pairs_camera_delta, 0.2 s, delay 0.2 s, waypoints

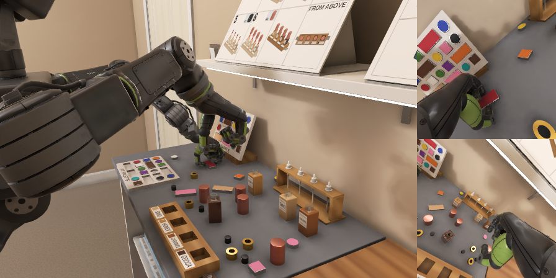R 33 26 675, 4 95 32, 90 -17 40, 18, tips 17 24 106, 17 70 108, 6 43 74, -10 40 66, -21 39 60. L 5 96 1151, 4 95 31, -93 15 -34, 18, tips 17 -24 107, 17 -69 108, 6 -44 74, -10 -40 66, -22 -39 60. Base. Camera 448, -4 -95 -31

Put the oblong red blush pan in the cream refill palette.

R: position x=-1 y=+0 z=+0 rotation rx=+0.1 ry=+0.0 rz=+0.2 index index_x=+0 index_y=+0 index_z=+0 middle middle_x=+0 middle_y=+0 middle_z=+0 ring ring_x=+0 ring_y=+0 ring_z=+0 little little_x=+0 little_y=+0 little_z=+0 | L: position x=+0 y=+1 z=+2 rotation rx=-0.1 ry=-0.4 rz=-0.3 grip=-13 thumb thumb_x=+0 thumb_y=-7 thumb_z=-1 index index_x=+0 index_y=+7 index_z=+0 middle middle_x=+0 middle_y=+0 middle_z=+1 ring ring_x=+0 ring_y=+0 ring_z=-1 little little_x=+1 little_y=+0 little_z=+0 | base forward=+0 left=+0 turn_left=+0.0
